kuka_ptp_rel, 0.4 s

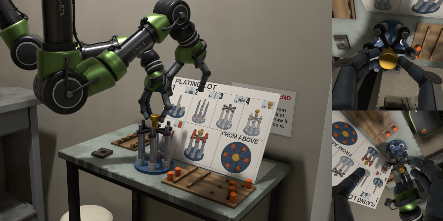R joints 19 -9 134 3 -82 -160, 443 -302 1139, 15 22 -96, -85 53 -1, 85, tips 0 -51 146, 12 51 147, -12 51 146. L joints -40 21 79 28 -76 130, 471 -166 1020, -1 6 -100, 1 -100 -6, 32, tips 0 26 146, 12 -22 147, -12 -23 147. Torso joints 822. Camera -467 -916 1389, 77 58 -28, 61 -80 3

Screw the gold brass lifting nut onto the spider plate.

R: PTP_REL {A1 -0.06, A2 0.05, A3 -0.07, A4 -0.05, A5 0.00, A6 0.04}
R: GRIP(85.1)
L: PTP_REL {A1 2.02, A2 2.86, A3 -4.20, A4 11.56, A5 -10.18, A6 -24.38}
L: GRIP(10.5)
L: SET_thumb({thumb_x 0.0, thumb_y -18.2, thumb_z -7.1})
L: SET_index({index_x 0.0, index_y 15.1, index_z -5.3})
L: SET_middle({middle_x 0.0, middle_y 14.1, middle_z -5.4})
